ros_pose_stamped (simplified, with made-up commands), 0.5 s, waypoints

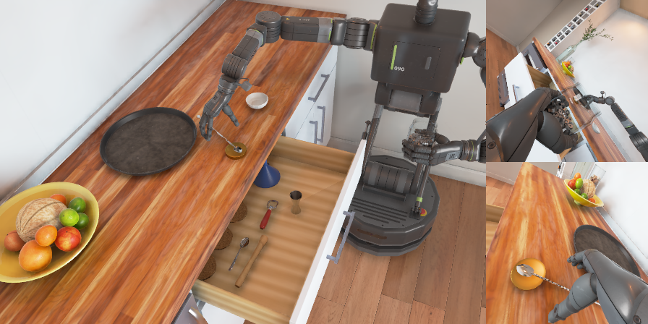R 563 -538 288, 8 15 -99, 84 -55 -2, 96, tips 16 -12 123, 21 105 124, 4 106 125, -13 105 122, -28 103 103. L 445 66 343, -34 -94 0, -94 34 -1, 51, tips 13 -15 123, 21 -86 124, 4 -77 126, -13 -83 121, -30 -87 110. Camera 1492 74 1254, -60 -35 -71, -42 90 -9
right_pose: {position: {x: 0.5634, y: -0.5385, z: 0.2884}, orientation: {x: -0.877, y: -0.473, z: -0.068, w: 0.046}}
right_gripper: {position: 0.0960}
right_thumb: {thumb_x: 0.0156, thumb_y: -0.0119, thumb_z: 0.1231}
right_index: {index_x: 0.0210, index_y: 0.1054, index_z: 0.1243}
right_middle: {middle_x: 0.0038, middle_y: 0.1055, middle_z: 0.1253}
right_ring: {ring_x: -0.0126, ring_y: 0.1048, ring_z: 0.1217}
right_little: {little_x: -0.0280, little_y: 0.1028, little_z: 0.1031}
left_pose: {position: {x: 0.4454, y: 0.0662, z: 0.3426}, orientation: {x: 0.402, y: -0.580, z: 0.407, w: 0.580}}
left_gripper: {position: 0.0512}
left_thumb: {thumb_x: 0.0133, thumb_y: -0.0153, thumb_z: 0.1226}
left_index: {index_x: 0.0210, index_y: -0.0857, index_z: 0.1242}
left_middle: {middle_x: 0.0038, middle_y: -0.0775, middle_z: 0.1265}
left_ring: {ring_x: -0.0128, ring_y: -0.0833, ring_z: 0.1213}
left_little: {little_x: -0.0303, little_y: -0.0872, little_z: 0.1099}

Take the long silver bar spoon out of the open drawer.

right_pose: {position: {x: 0.5584, y: -0.5420, z: 0.3004}, orientation: {x: -0.817, y: -0.570, z: -0.083, w: 0.037}}
right_gripper: {position: 0.0538}
right_thumb: {thumb_x: 0.0152, thumb_y: 0.0140, thumb_z: 0.1244}
right_index: {index_x: 0.0210, index_y: 0.0794, index_z: 0.1253}
right_middle: {middle_x: 0.0039, middle_y: 0.0803, middle_z: 0.1253}
right_ring: {ring_x: -0.0125, ring_y: 0.0808, ring_z: 0.1215}
right_little: {little_x: -0.0276, little_y: 0.0843, little_z: 0.1093}
left_pose: {position: {x: 0.4451, y: 0.0662, z: 0.3441}, orientation: {x: 0.403, y: -0.582, z: 0.407, w: 0.578}}
left_gripper: {position: 0.0363}
left_thumb: {thumb_x: 0.0202, thumb_y: -0.0652, thumb_z: 0.1046}
left_index: {index_x: 0.0202, index_y: -0.0612, index_z: 0.1225}
left_middle: {middle_x: 0.0047, middle_y: -0.0547, middle_z: 0.1195}
left_ring: {ring_x: -0.0118, ring_y: -0.0770, ring_z: 0.1209}
left_little: {little_x: -0.0272, little_y: -0.0874, little_z: 0.1101}
